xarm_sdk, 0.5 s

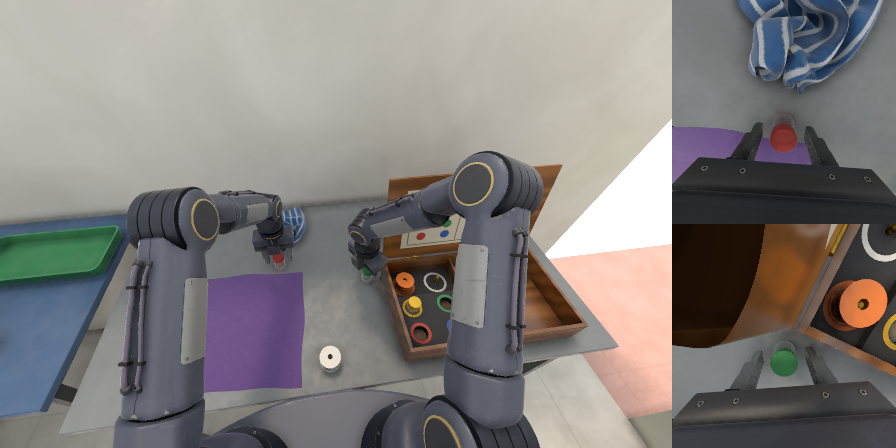R 495 -171 839, 7 -12 -99, -87 -50 0, 58. L 579 97 839, 0 0 -100, 0 -100 0, 58. Base. Head -8 47. Camera 54 -11 1545, 67 -9 -73, -14 -99 0
right.set_servo_cartesian([495.1, -170.7, 838.8, 179.9, -8.1, -60.1])
right.set_gripper_position(447)
left.set_servo_cartesian([579.2, 96.6, 839.3, 179.9, 0.0, 0.2])
left.set_gripper_position(447)
base.move(0.0, 0.0, 0.0)
head.move(-7.9, 47.1)

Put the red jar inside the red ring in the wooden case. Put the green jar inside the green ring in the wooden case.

right.set_servo_cartesian([494.6, -170.7, 839.6, 180.0, -8.1, -60.1])
right.set_gripper_position(208)
left.set_servo_cartesian([578.9, 96.5, 839.5, 179.8, 0.0, 0.2])
left.set_gripper_position(231)
base.move(-0.2, -0.1, 0.0)
head.move(-8.1, 47.0)
